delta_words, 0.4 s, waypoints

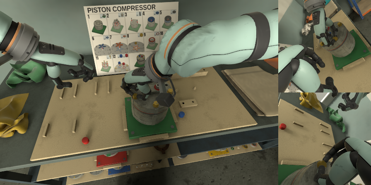R -10 299 225, 1 100 0, -88 1 48, 3, tips 15 28 90, 15 49 91, 6 37 56. L -149 237 217, 0 100 0, -89 0 -45, 15, tips 14 -20 91, 14 -58 91, 5 -37 62. Base. Head -1 37. Camera 460, 0 78 63, 100 0 0

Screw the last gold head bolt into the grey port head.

R right 1 near 1 cw 47 close 3t500505498i501496498m500500497 L left 1 open 1t500500500i500500500m500500500 B500500500
